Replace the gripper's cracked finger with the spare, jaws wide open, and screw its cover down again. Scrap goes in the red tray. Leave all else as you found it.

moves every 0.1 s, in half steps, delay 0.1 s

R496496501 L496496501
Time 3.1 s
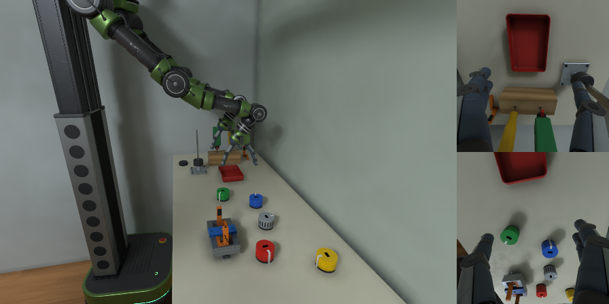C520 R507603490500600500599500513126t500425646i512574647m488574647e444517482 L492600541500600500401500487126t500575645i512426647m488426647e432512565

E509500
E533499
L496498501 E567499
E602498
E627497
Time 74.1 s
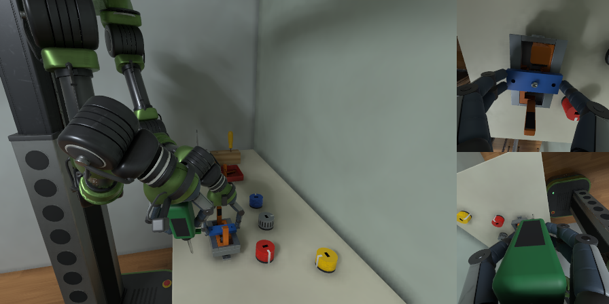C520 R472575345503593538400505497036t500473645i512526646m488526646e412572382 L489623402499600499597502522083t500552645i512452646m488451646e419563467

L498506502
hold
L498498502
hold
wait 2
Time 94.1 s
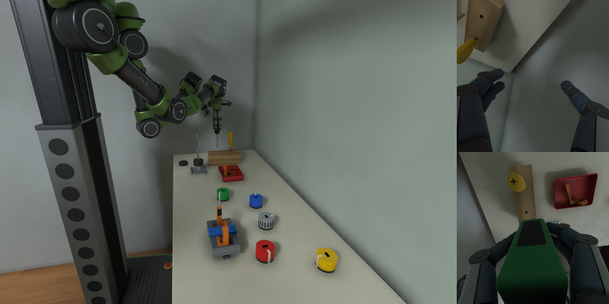C520 R479578571501600500518500402036t500474644i512527646m488527646e437542480 L452567606530589536428496569093t500556645i512446646m488446646e393573535

R496528516 L494496501
hold
hold
hold
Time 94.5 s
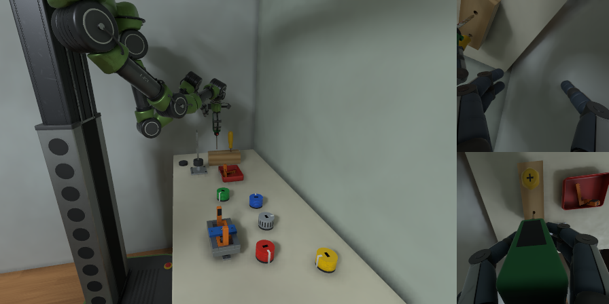C520 R478582575500600501519501402036t500474644i512527646m488527646e437538484 L451566607528588537426495567093t500556645i512446646m488446646e394573535

hold
hold
hold
L498498496
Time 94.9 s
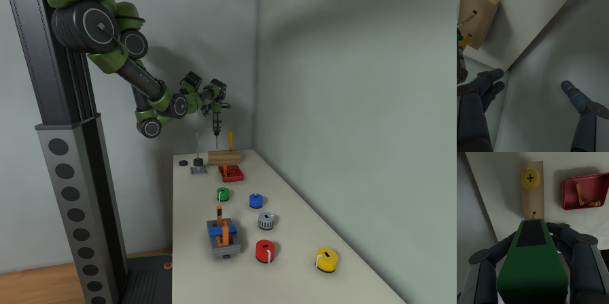C520 R478582576501600501519501402036t500474644i512527646m488527646e437538484 L451567607528588537426495567093t500556645i512446646m488446646e394573535

R499496494 L499498494
L499498494
hold
hold
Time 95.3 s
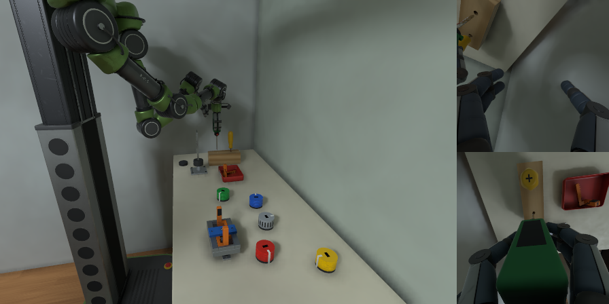C520 R478582575501600501519501402036t500474644i512527646m488527646e437538483 L451567607528588538426495567093t500556645i512446646m488446646e393573535

hold
R494514499498502498500
R492532499496506498500
R492554499
R494564497
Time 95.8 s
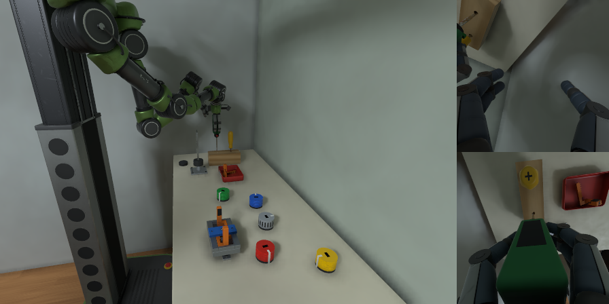C520 R478585575501600500517499402036t500474644i512527646m488527646e437539484 L451567607528588537426495567093t500556645i512446646m488446646e393573535

R498570496
R498568496
R500556496
R498540498
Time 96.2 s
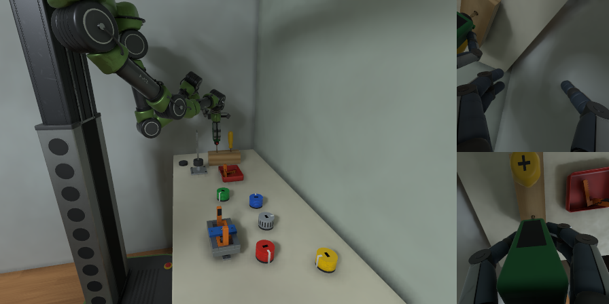C520 R477597575501600499516499401036t500474644i512527646m488527646e436539483 L451567607528588537426495567093t500556645i512446646m488446646e393573535

R498522498
hold
hold
hold
